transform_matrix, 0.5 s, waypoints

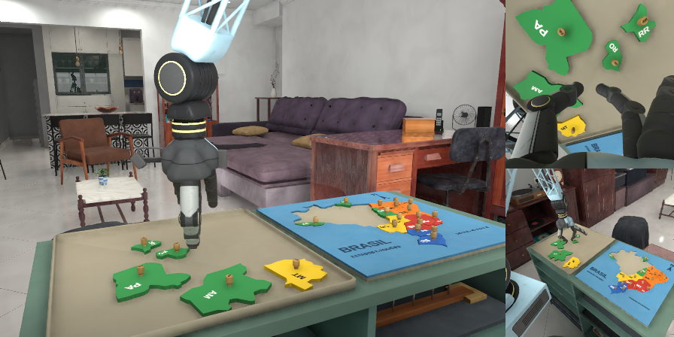R 697 160 75, 4 -3 -100, 77 -63 5, 21, tips 0 -23 176, 30 123 158, 0 21 178, -30 124 157. Base. Camera 102 550 326, 73 -66 -19, -67 -74 -1
matrix: 0.633 0.773 0.041 0.697 0.774 -0.632 -0.035 0.160 -0.001 0.053 -0.999 0.075; gripper: 0.021; thumb: 0.000 -0.023 0.176; index: 0.030 0.123 0.158; middle: 0.000 0.021 0.178; ring: -0.030 0.124 0.157
base: 0.000 0.000 0.000

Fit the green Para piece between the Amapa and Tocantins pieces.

matrix: 0.864 0.502 0.028 0.714 0.503 -0.863 -0.049 0.261 -0.001 0.057 -0.998 0.060; index: 0.030 0.126 0.157; middle: 0.000 0.021 0.179
